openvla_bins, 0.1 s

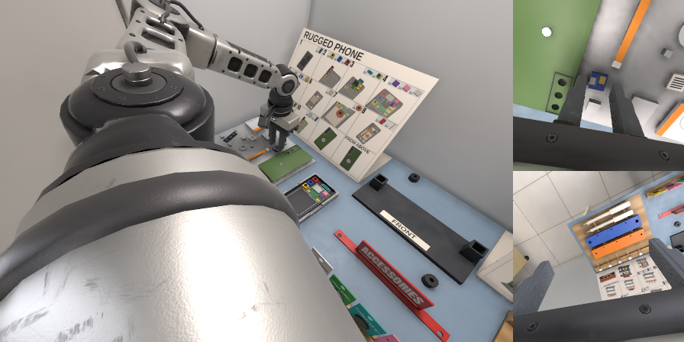R 333 185 -178, 0 65 76, -40 -69 60, 110. L 65 -88 705, 0 65 76, -69 -55 48, 27. Base. Head 66 49. Camera 508, 0 -65 -76

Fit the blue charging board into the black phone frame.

128 128 128 128 128 128 255 128 128 128 128 117 116 63 128 128 128 128 128
